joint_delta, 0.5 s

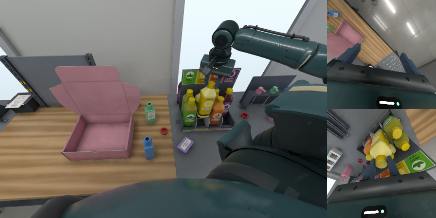R joints 104 94 -100 114 79 -93 83, 357 -491 285, 9 -19 -98, 89 46 -1, 32. L joints 168 33 -147 66 -38 116 -167, 382 337 664, 0 0 -100, 0 100 0, 110. Torso joints 495. Base. Head -36 46. Camera 95 -48 624, 56 -41 -72, -59 -81 0

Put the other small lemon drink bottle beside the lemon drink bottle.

R480493488483494528496468 L500501500501500500500500 B500500500
